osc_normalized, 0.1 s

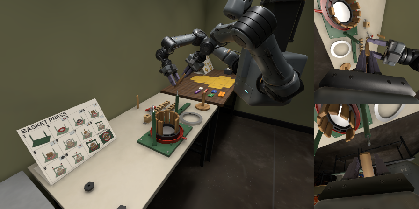R 468 -83 342, -46 39 -80, -64 -77 0, 46. L 419 -38 410, 47 -39 -79, 61 -51 61, 11. Base. Camera 516 904 664, 7 -90 -44, -100 -7 -2

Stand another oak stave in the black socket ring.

[0.010, -0.030, 0.042, -0.033, -0.037, -0.001, 0.03, 0.060, 0.032, -0.076, 0.057, 0.034, -0.014, 1.00, 0.000, 0.000, 0.000]
